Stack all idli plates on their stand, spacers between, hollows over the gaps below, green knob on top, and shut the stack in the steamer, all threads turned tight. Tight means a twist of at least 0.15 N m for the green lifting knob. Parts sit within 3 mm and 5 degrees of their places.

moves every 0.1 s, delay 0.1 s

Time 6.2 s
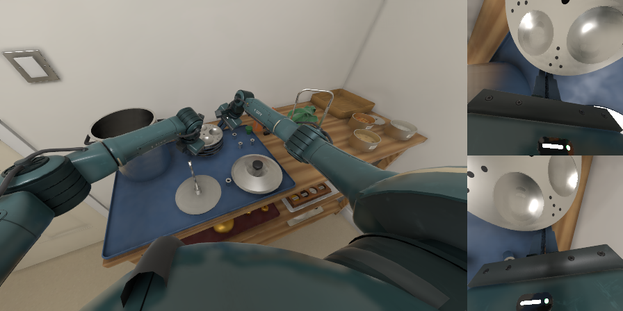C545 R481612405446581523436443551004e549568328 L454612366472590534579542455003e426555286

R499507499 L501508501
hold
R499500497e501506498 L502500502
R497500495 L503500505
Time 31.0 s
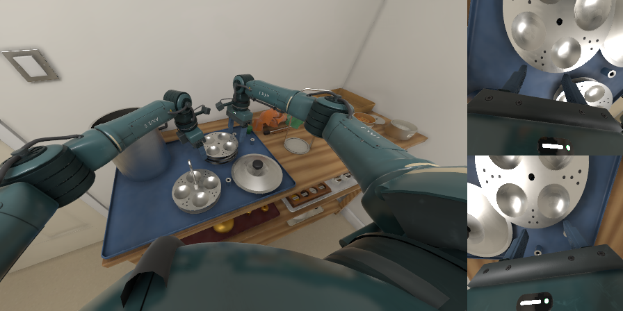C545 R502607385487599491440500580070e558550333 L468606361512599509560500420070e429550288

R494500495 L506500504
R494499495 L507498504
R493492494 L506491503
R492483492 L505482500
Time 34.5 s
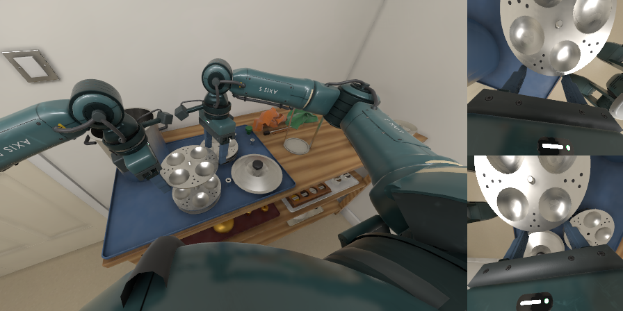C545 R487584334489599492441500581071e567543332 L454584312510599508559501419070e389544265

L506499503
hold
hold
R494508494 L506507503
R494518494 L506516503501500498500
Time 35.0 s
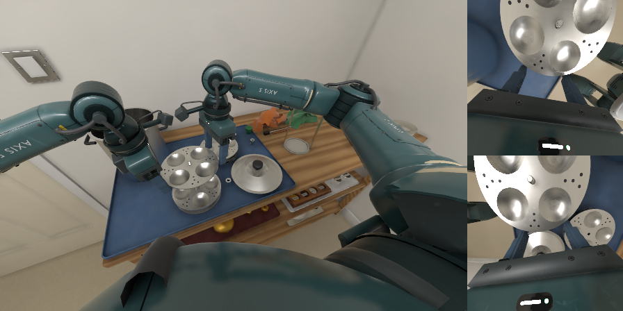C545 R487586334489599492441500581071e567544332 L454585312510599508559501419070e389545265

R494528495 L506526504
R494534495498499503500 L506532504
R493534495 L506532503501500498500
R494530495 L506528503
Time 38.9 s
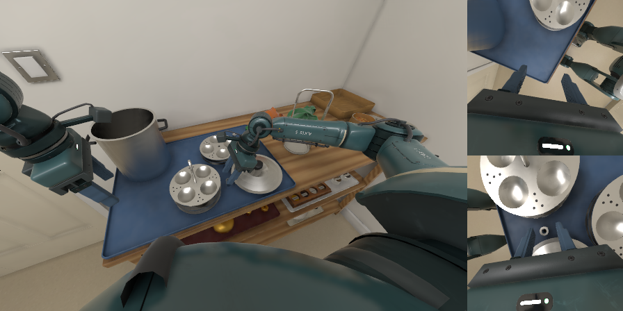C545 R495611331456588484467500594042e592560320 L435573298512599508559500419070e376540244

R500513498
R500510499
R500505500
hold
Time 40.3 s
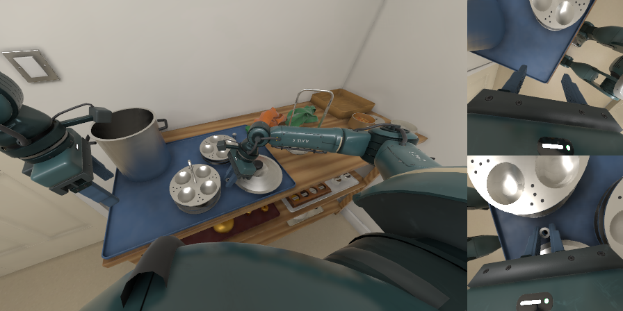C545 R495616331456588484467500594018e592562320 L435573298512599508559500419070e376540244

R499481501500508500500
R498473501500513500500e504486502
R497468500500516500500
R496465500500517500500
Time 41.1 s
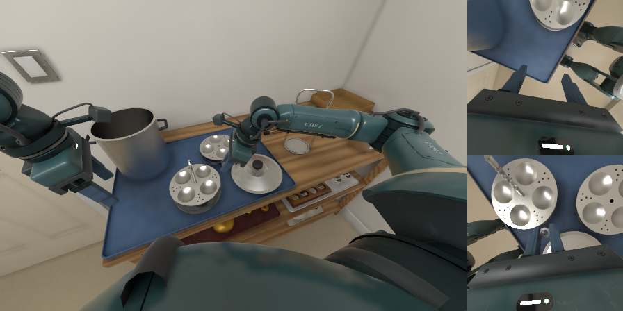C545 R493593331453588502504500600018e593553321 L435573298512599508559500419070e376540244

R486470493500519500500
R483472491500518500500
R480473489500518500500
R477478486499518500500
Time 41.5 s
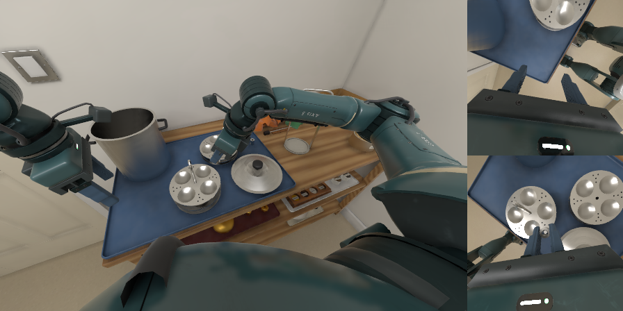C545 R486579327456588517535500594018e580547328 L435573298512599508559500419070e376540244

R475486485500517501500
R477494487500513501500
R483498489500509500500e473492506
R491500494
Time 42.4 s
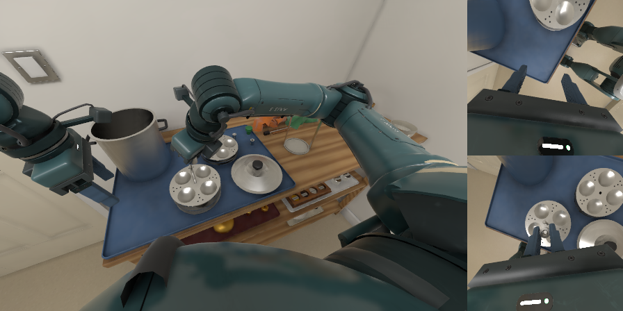C545 R474574320461588527557500582018e563543333 L435573298512599508559500419070e376540244

hold
R494501504
R489502508
R489503508
R493504505
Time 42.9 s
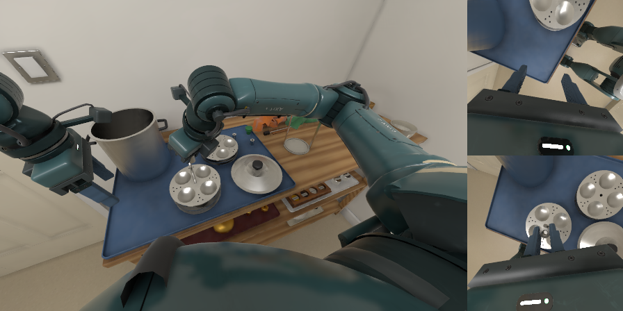C545 R471574322462588527557500582018e561543333 L435573298512599508559500419070e376540244

R497505502
R500505500
hold
R500501500
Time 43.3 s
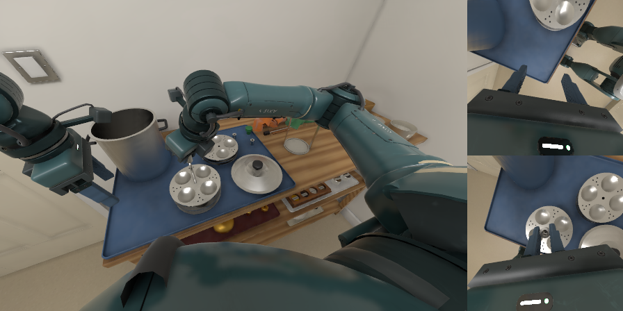C545 R470576323461588527557500582018e561544333 L435573298512599508559500419070e376540244

hold
hold
R500510500
R500520500
R501531500
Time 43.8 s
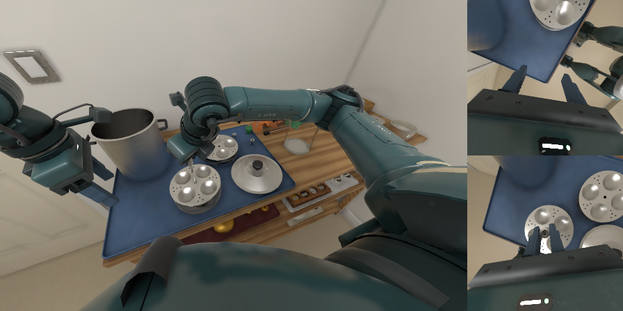C545 R470581323461588527557500582018e561547333 L435573298512599508559500419070e376540244

R501538500
R501538500
R501534500
R501525500
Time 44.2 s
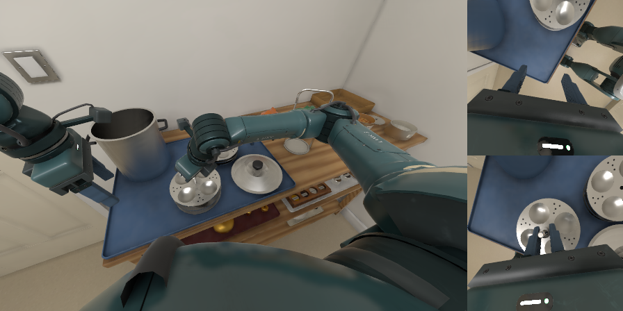C545 R470597323461588527557500582018e563556331 L435573298512599508559500419070e376540244

R501516500500501500520
R501507500
hold
hold
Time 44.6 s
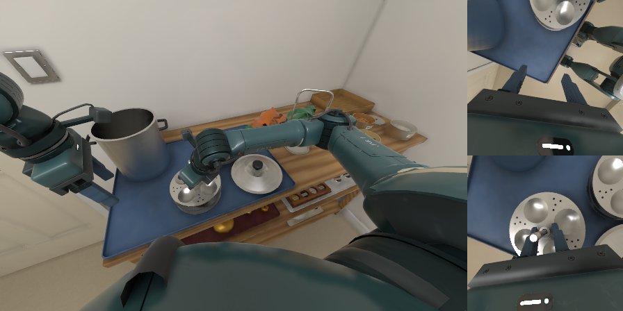C545 R470601323461588527558500582036e563558331 L435573298512599508559500419070e376540244

hold
hold
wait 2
R503491498 L501494502
R508481495500499500532 L503489506
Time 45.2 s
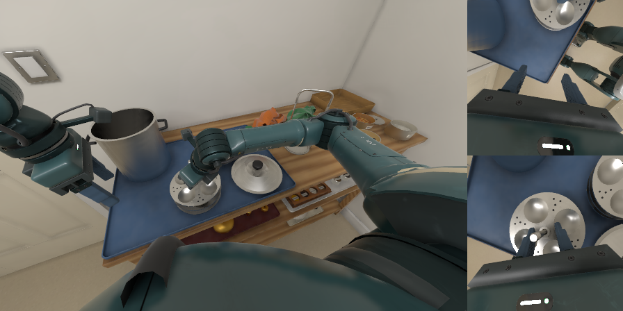C545 R471599322461588527557500582038e564557331 L435572299512599508559499419070e376540244

R513470492 L507486513
R515465495500497499500e510478502 L510487519
R515478510500491497500 L513496525
R514494526500486495500 L516506530
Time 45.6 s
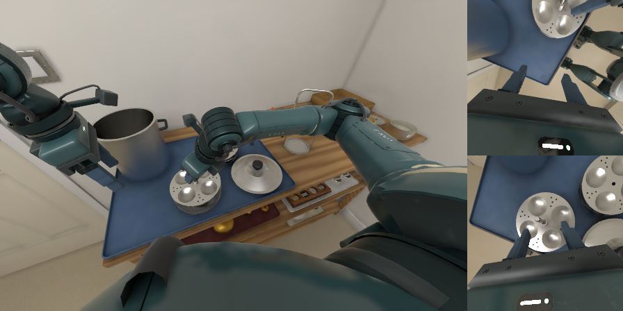C545 R477587322461589525551499586070e569550332 L439568307512599508559499419070e381538253

R514503533499484495500 L518512532
R513504533499483495500 L517514531501499500500
R514504533500482495500 L516515530
R514503533500482495500 L516515530
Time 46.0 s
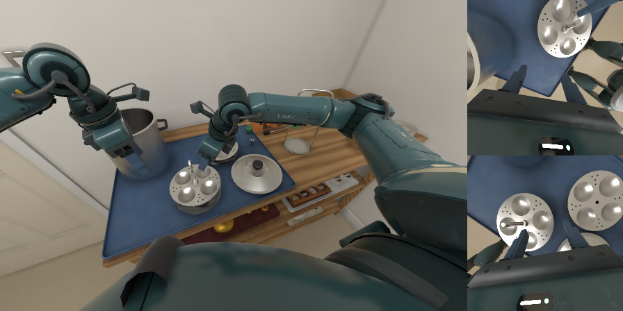C545 R482589337463592514528496596070e578548329 L446574320512599509560500420070e389540264

R514503533500483495500 L517516530
R514503533501483495500 L517516531
R514504533501482495500 L516515530
R514504533500482495500 L516515530
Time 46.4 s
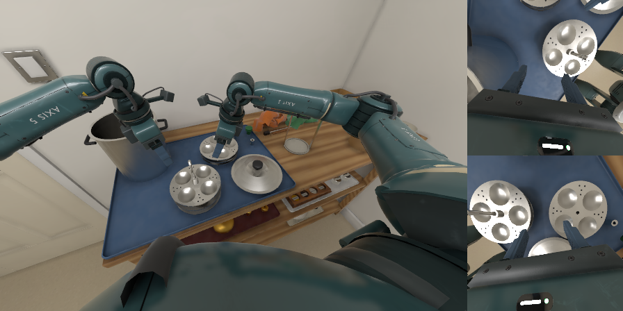C545 R488590352467594505501495600070e579547329 L453581334512599508560500420070e399542274

R514503533500483495500 L516515530
R514503533500483495500 L517515531
R514503532500483495500 L517516530
R514504532500483495500 L516517529
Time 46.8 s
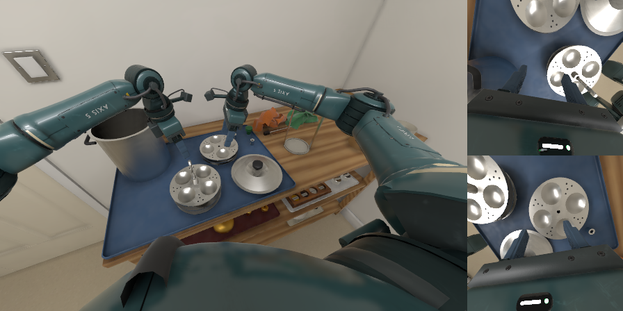C545 R494591366474597497475496597070e574547330 L461588347512599508560499420070e411544282

R514506533501482495500 L514520528
R513510531501482495500 L513523525501500499500
R512518528500484495500 L511524519
R510524523500485495500 L508523514
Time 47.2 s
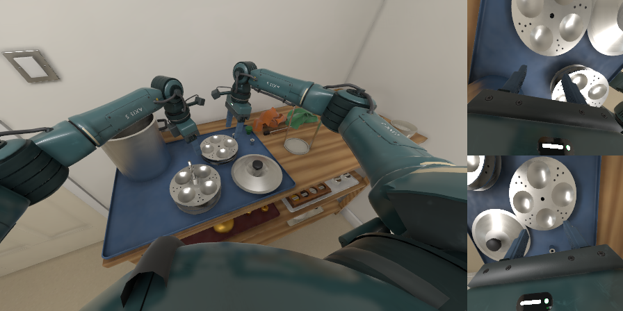C545 R499595379481598492453498588070e567546332 L466596357513599509560499420070e421546286

R508523516501488497500 L505518510
R505519510501492498500 L503512505
R503510505 L501505502
R500503502 L500501501
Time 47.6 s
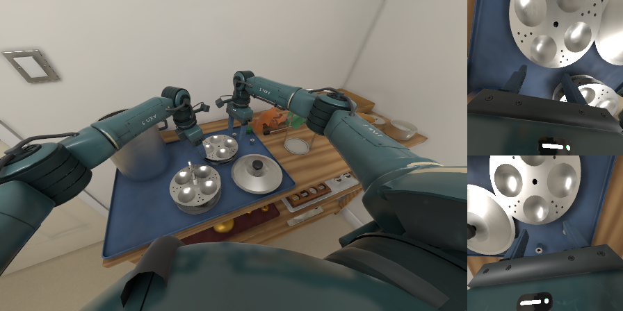C545 R502604385487599490440500580070e558548333 L468603361513599509560500420070e429549288

hold
R500500500
hold
hold
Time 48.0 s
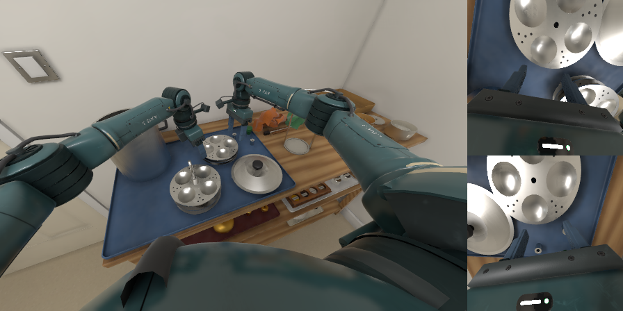C545 R502604385487599491440500580070e558548333 L468603361513599509560500420070e429549288

hold
R500506500 L500507500
R500513500 L501514500
R500516500 L501517500
R500515499 L501515501
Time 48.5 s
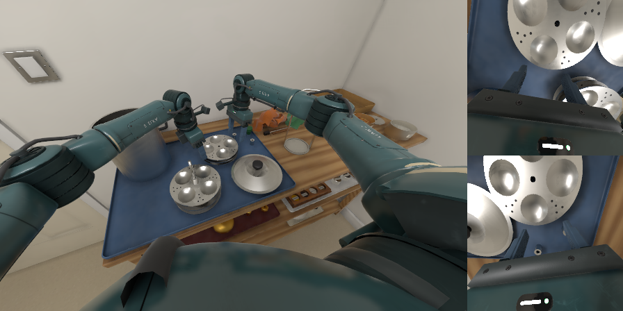C545 R502608385487599491440500580070e558550333 L468607361513599509560500420070e429552288

R498509498 L503509502
R496503496 L506503504
R494500495 L507500505
R494499496 L506498504
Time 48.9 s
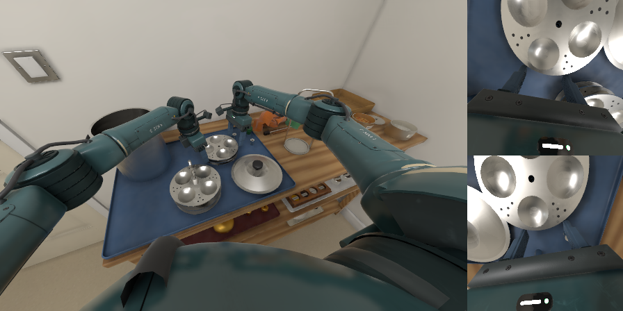C545 R501611385487599491441500580070e558552333 L469610362512599509560500420070e433552289

R493491494 L505490503
R492482491 L504481500
R490472484 L502471492
R487465477499498501500 L500464485
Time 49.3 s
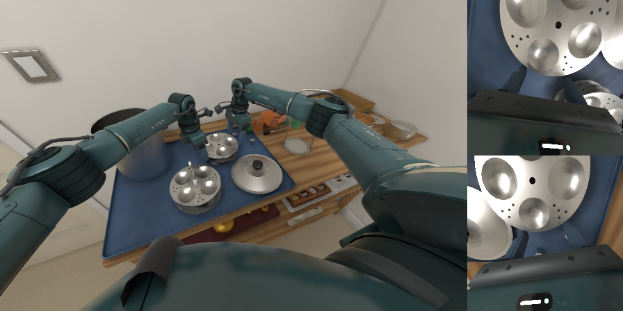C545 R501606383488599492441500581070e560549333 L469606361511599508559500419070e430549288

R486460473 L499458480
R485456470 L498455478
R485456467 L497456476
R484458464 L496458473
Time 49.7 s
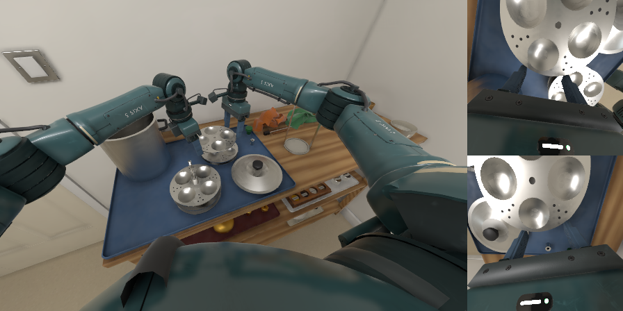C545 R498589373489599493441500581070e565542333 L466588351511599508560500420070e416542284

R482465460 L495464468
R480472454 L493471462
R479482450 L492482458501499498500
R479491448 L492490456
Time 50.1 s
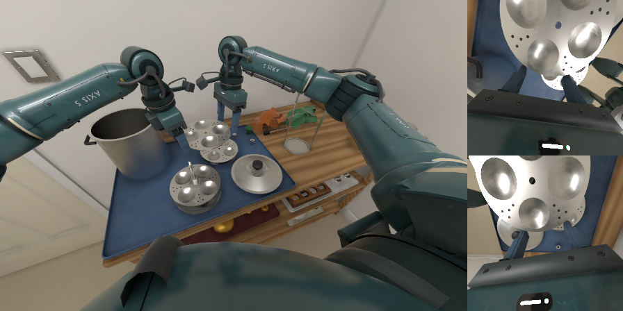C545 R493575357489599492441500581070e567538332 L461575335511599508560500420070e403538277

R480497448e499497500 L493496457501499498500
R481500452 L494499461
R484503463 L497502472
R487507474 L500506483
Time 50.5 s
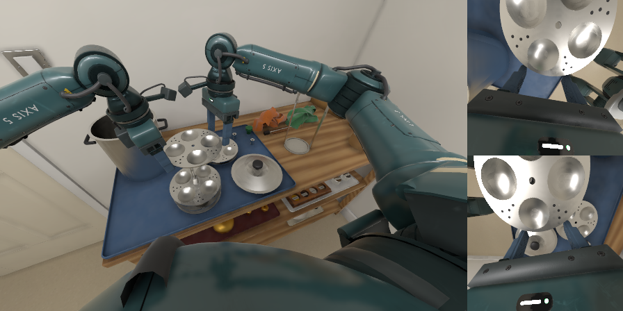C545 R488574339490599492440500580070e567537333 L456574317511599508560500420070e392539268

R490511484 L503509492
R492511489 L504510498
R493507492 L505506501
hold
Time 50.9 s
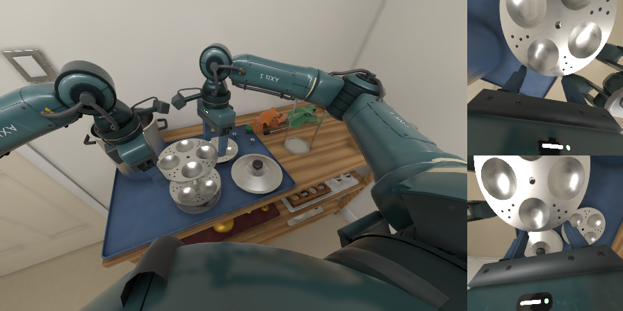C545 R487578334490599492440500580070e566539332 L455578312511599508560500420070e389542265

hold
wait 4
R494502495 L507501504
R495504495 L507503504
R495506495 L507505504
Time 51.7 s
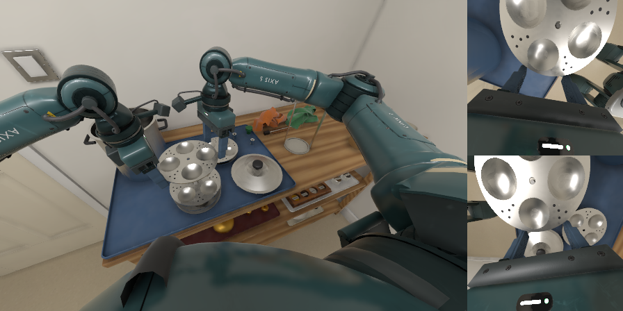C545 R487579334490599491440501580070e567539332 L455579312511599508560500420070e390542265

R494507494 L506506503
R494509494 L506508503502500498500
R494509494 L506508504
R494506494 L506504504
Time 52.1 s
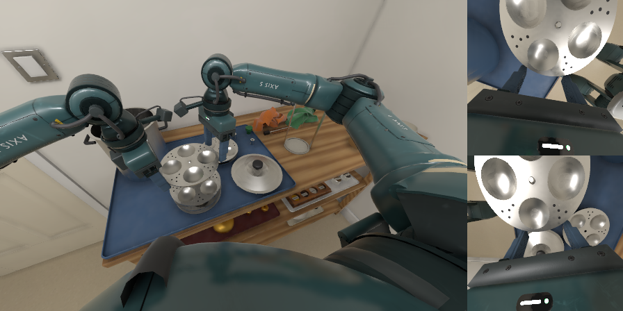C545 R487583334490599492440501580070e567541332 L455582312511599508560500420070e389544265

R494502494499500502500 L505500504502500498500
hold
hold
hold
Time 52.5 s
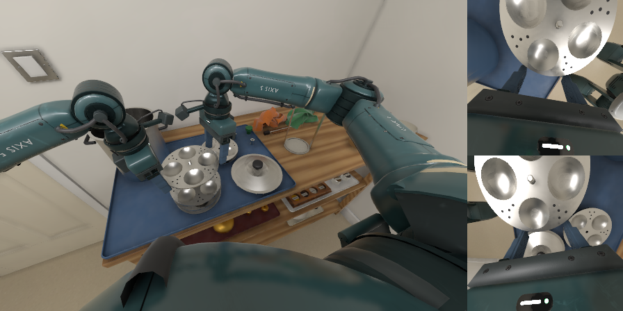C545 R487584334489599492441500581070e568541332 L455583312510599508560500420070e389544265

R494509495 L506507503
R494519495 L506517503
R494527495 L506525503
R494529495 L506527504
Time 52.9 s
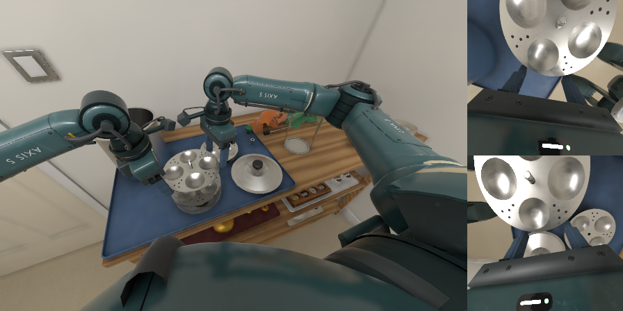C545 R487591334489599492440500580070e568545332 L455591312510599508560500420070e389548264

R494523495 L506521503
R494515495 L506513503
R494507495499500503500 L506505503
R494502495
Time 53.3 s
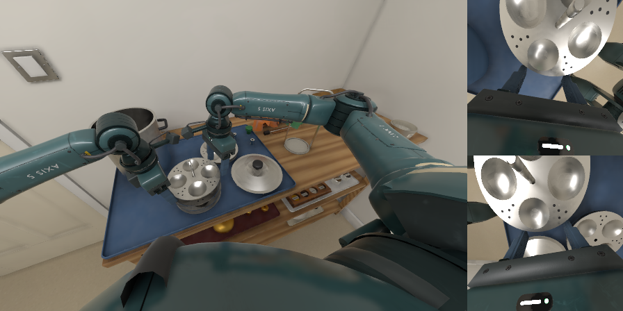C545 R487598334489599491440500580070e568548332 L455598312510599508560500420070e389551263

hold
hold
R498499498 L502498500
R501498500 L499497498
R503493502499500501500 L496493497
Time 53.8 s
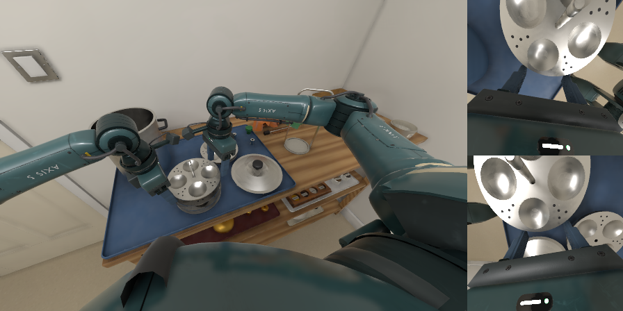C545 R487598334488599491440500580070e569548331 L455597312511599508560500420070e389551263

R504487504499501501500 L494488496
R504484509500506502500 L493489495500500500500
R503486514501511503472 L492492494
R504493519501514504500 L489492493
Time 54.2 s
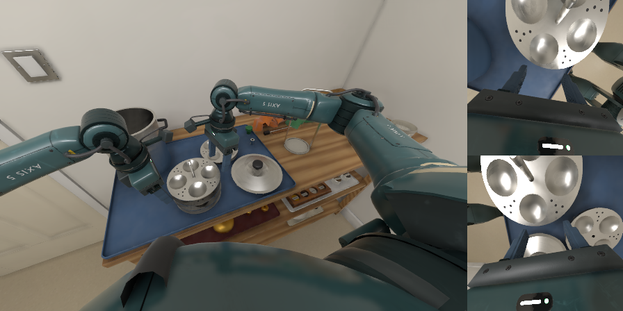C545 R489594336485599491443499582070e571547331 L453594311512599509560500420070e387550261

R504500523501516504500 L487490491
R504503525501517505500 L486488490
R505504525501518505500 L486486490
R505504525501517505500 L486484490
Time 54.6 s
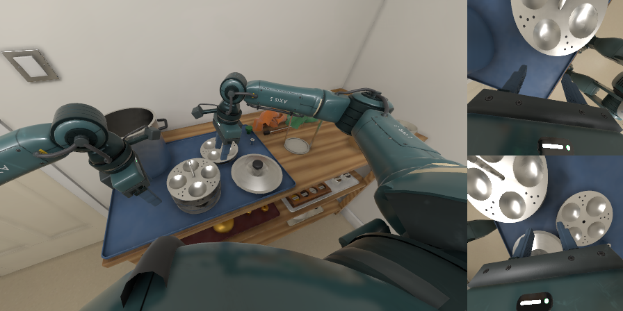C545 R490593347476597497468495594042e577547330 L446588306512599509560500420070e382547254

R505504525501517505500 L486482491
R504504525501517505500 L486482491
R505504525501517504500 L487483491
R505504525501517504500 L488484492
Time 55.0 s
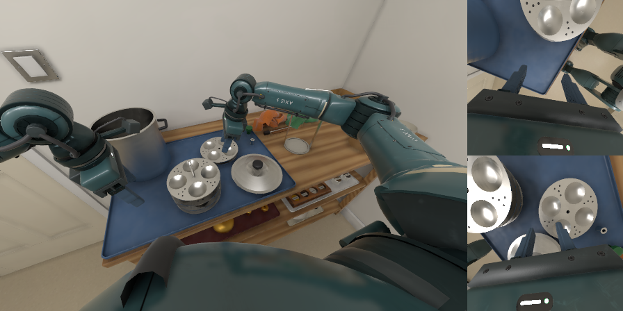C545 R492594358470595505494492600042e579549329 L440580302512599510560500420070e378543248

R505504525501517505500 L490486494
R505504526501517505500 L492489494
R505503526501517505500 L493491495
R505503525502517505500 L495493497
